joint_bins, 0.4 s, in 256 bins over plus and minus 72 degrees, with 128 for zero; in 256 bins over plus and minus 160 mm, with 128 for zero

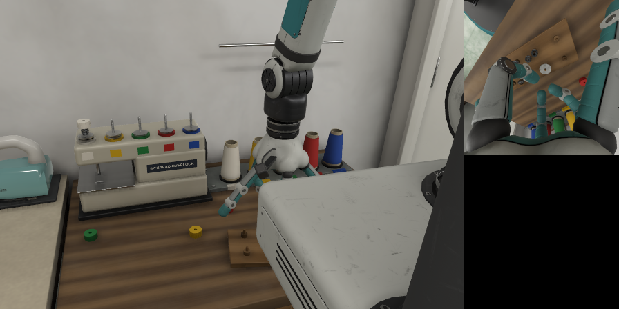R joints -11 27 133 0 20 17, 423 73 114, 0 0 -100, 100 -10 0, 24, tips 0 -20 132, 113 -37 129, 12 16 133, -12 16 132, -113 -37 129. Torso joints 748. Base. Camera -156 340 524, 86 -26 -44, -28 -96 2

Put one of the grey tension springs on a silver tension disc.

141 133 139 130 112 115 39 128 128 128 128 128 128 128 128 128 128 128 128 128 128 128 128 128 128 128
